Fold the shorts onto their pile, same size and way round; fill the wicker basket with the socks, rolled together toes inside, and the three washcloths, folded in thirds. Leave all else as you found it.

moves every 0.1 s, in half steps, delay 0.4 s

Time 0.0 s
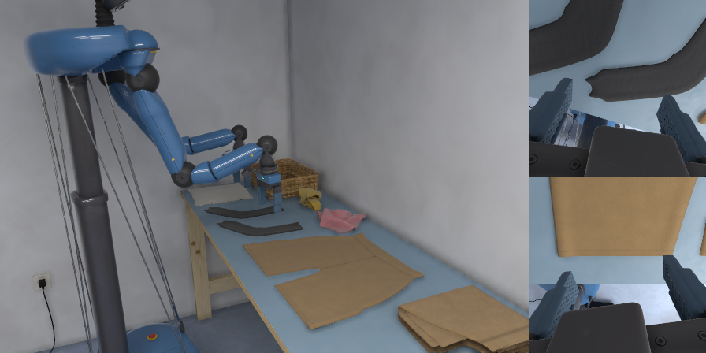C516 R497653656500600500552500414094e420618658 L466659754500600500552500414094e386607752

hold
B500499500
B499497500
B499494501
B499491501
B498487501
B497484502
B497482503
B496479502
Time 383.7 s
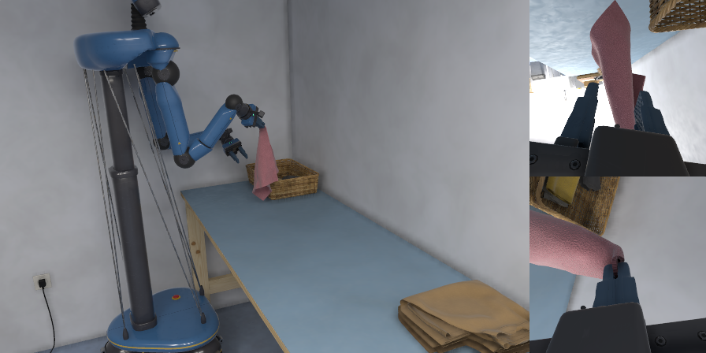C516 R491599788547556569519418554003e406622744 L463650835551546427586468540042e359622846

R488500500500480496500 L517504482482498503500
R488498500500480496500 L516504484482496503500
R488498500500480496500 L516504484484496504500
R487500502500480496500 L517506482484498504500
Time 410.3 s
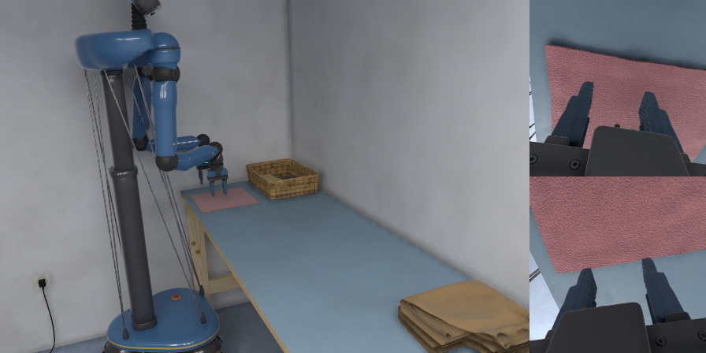C516 R433686800501600500593499537052e388622734 L411686858502600501593498536052e333621838

R501530503 L499528502499500502500
R498538503501500503500 L497538501
R498542503 L497540501499500502500
R499540502 L498538499
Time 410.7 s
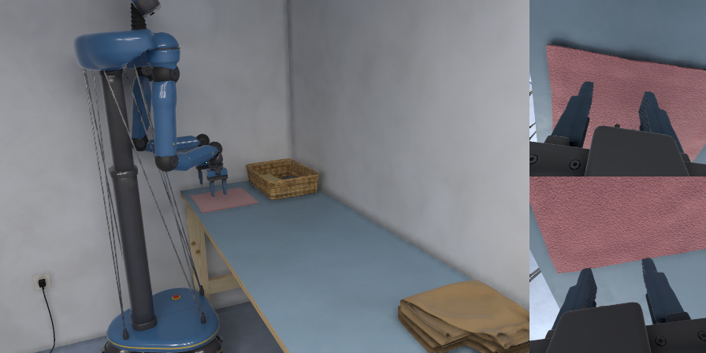C516 R433686800502600500593498537052e388622734 L411686858502600501593498536052e332621838

R499536502500502500500 L500534500499500502500
R499528502 L500528500
R500520500500500500500 L500522500
R500516500 L498516499
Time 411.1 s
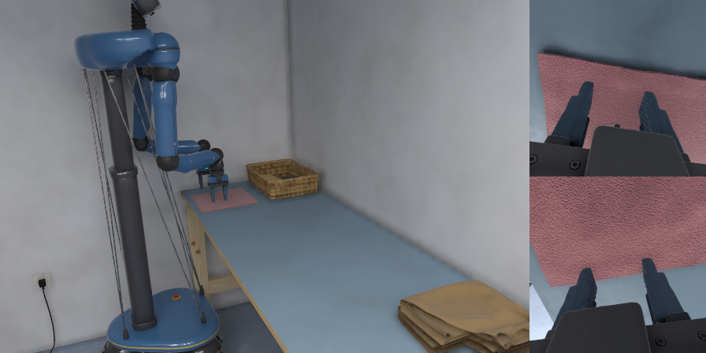C516 R433695801500600500593500537052e389622735 L411695858501600500593499536052e334621838

R500514500 L500514500
R500510500 L500512500
R500508500 L500508500
R500506500
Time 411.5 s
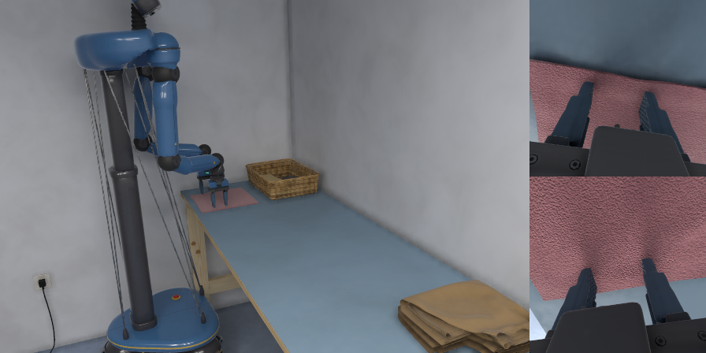C516 R433701801500600500593500536052e390622736 L410701858500600500593500536052e336621838

hold
hold
R500504500500500500494 L500506500500500500494
hold
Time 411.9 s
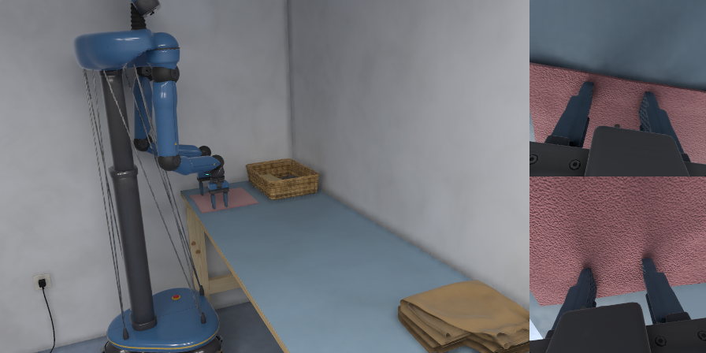C516 R433702801500600500593500536052e390622737 L410702858500600500593500536052e336621838

hold
hold
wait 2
R501504498500500500493 L500504500500500500493
hold
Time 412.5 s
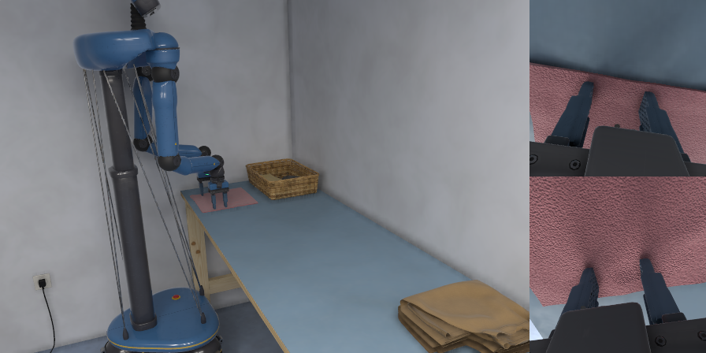C516 R433702801500600500593499536046e390622737 L410702858500600500593500536048e336622838

hold
hold
R498504499499500502494 L500504500500500500493
hold
